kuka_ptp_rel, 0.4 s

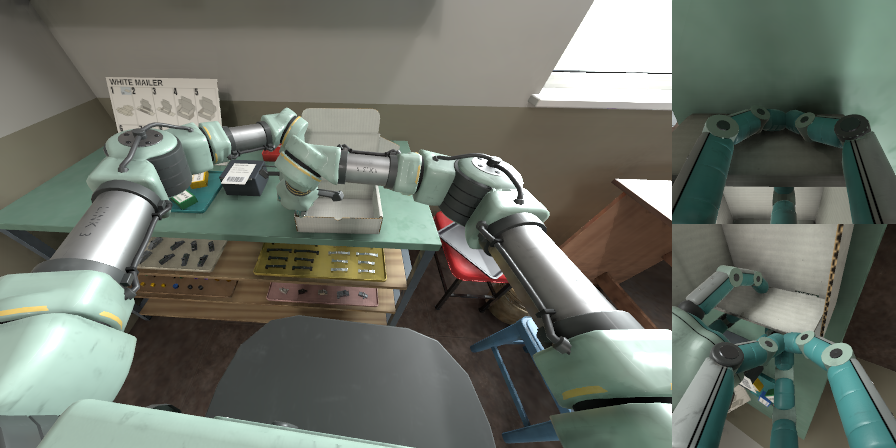R joints 89 -2 -87 90 -148 91 92, 545 172 90, 47 29 -83, -83 47 -30, 0, tips 0 -6 146, 6 3 146, -4 3 147. L joints 94 24 -102 67 -113 98 46, 617 182 23, 0 0 -100, 82 58 0, 4, tips 0 8 142, 6 -1 141, -12 -7 144. Torso joints 254. Base. Head 7 46. Camera 106 11 490, 69 8 -72, 12 -99 0

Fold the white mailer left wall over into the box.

R: PTP_REL {A1 -0.66, A2 -0.26, A3 -0.28, A4 -0.68, A5 -0.32, A6 -0.57, A7 -0.04}
R: GRIP(50.5)
R: SET_index({index_x -0.9, index_y -0.3, index_z -1.3})
R: SET_middle({middle_x 0.8, middle_y -0.6, middle_z -1.2})
L: PTP_REL {A1 -0.08, A2 -0.09, A3 -0.01, A4 -0.35, A5 0.07, A6 -0.01, A7 -0.26}
L: GRIP(16.6)
L: SET_thumb({thumb_x 0.0, thumb_y 5.7, thumb_z 4.9})
L: SET_index({index_x 4.3, index_y -5.4, index_z 6.9})
L: SET_middle({middle_x -6.1, middle_y -2.4, middle_z 8.5})
